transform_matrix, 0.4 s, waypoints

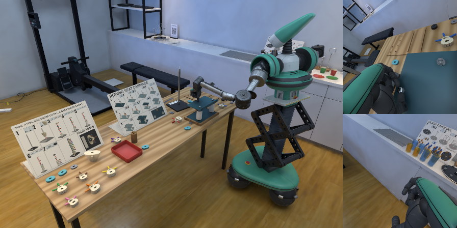R 547 -363 169, 27 22 -94, 64 -77 1, 34, tips 16 13 110, 15 80 110, 6 44 74, -10 40 66, -21 39 60. L 335 532 120, -1 0 -100, -88 48 1, 6, tips 17 -31 106, 19 -61 107, 6 -43 71, -9 -40 63, -21 -39 57. Base. Camera -1009 1512 940, 76 -43 -49, -49 -87 1
right matrix: 0.721 0.638 0.269 0.547 0.600 -0.770 0.216 -0.363 0.345 0.005 -0.938 0.169; gripper: 0.034; thumb: 0.016 0.013 0.110; index: 0.015 0.080 0.110; middle: 0.006 0.044 0.074; ring: -0.010 0.040 0.066; little: -0.021 0.039 0.060
left matrix: -0.476 -0.879 -0.014 0.335 -0.879 0.476 -0.002 0.532 0.008 0.012 -1.000 0.120; gripper: 0.006; thumb: 0.017 -0.031 0.106; index: 0.019 -0.061 0.107; middle: 0.006 -0.043 0.071; ring: -0.009 -0.040 0.063; little: -0.021 -0.039 0.057
base: 0.000 0.000 0.000

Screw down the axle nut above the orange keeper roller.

right matrix: 0.721 0.638 0.269 0.546 0.600 -0.770 0.217 -0.363 0.346 0.005 -0.938 0.169; middle: 0.006 0.044 0.075; ring: -0.010 0.040 0.065; little: -0.021 0.039 0.059
left matrix: 0.324 -0.946 -0.012 0.333 -0.946 -0.324 -0.002 0.532 -0.002 0.012 -1.000 0.120; gripper: 0.002; thumb: 0.018 -0.035 0.107; index: 0.018 -0.058 0.108; middle: 0.006 -0.043 0.074; ring: -0.009 -0.040 0.066; little: -0.021 -0.039 0.059
